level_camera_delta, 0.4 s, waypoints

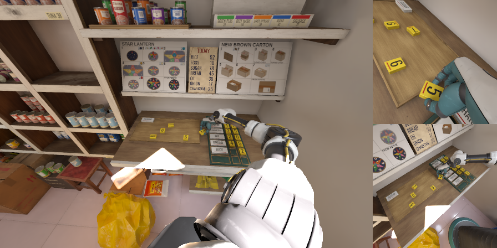R 116 601 631, -29 95 -15, -51 -2 86, 17, tips 15 24 124, 15 68 125, 6 45 63, -10 43 56, -22 42 51. Base. Head -45 40. Camera 660, 0 65 76, 100 0 0

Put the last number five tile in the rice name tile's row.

R558499460499461501485t499510498i502489498m500500500r500500500l501500501
